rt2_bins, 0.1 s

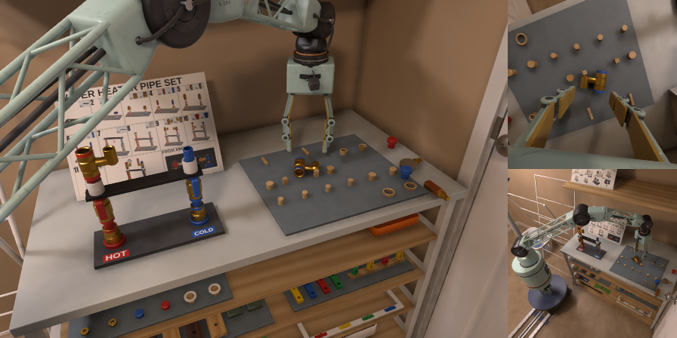R 1034 -257 88, -4 -1 -100, -27 96 0, 88. Base. Camera 128 -505 623, 75 35 -55, 40 -92 -4

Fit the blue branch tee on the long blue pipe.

0 128 128 127 128 127 128 127 128 128 128
